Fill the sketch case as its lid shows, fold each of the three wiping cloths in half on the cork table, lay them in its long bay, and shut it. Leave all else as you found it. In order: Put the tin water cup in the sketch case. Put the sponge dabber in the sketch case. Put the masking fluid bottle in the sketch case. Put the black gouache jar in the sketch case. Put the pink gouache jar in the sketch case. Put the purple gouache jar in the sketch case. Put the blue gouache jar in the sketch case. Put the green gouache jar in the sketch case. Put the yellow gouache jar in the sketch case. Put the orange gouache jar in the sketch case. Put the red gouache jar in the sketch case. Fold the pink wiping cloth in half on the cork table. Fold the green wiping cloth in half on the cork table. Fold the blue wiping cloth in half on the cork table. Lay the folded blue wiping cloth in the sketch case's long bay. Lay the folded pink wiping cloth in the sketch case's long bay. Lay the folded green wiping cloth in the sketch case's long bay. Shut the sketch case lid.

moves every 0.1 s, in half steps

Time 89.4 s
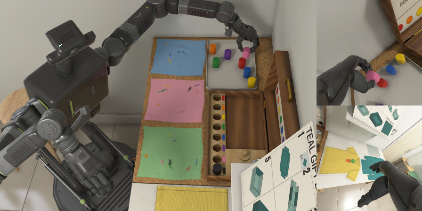C550 R427769406500600500577500436096t515488623i521606624m504606625r487607622l472604602e343760402 L568831597500600501401500515025t515473624i524433625m506434625r490458556l478458551e471784631

L461496388500508500500
L461498388500508500500
L461498391499508502500
L461498391499508502500
L461498391500508500500
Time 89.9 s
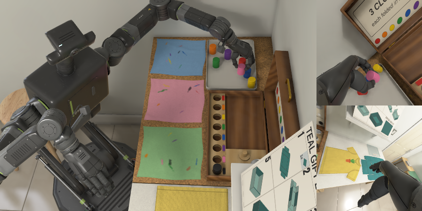C550 R427769406500600500577500436096t515488623i521606624m504606625r487607622l472604602e343760402 L559831571500600501402500522025t515473624i524433625m506434625r490458556l478458551e475786628

L462496389500508500500
L461496388500508500500
L462496389497508501500
L461498391498508499500e544524455
L460498390500510500500e546522449
